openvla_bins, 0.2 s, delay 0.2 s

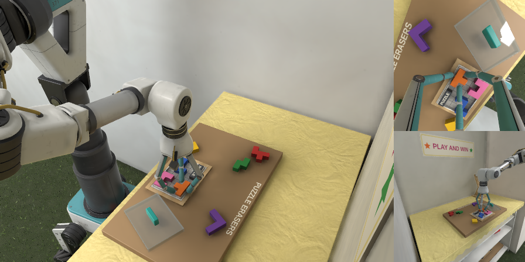R -43 152 970, 4 75 66, -86 -31 41, 36, tips 0 -24 200, 21 13 200, -21 12 200. Camera 800, -4 -75 -66

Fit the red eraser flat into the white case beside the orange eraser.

136 122 129 128 130 130 61 128 128 128 128 128 128 127 128 128
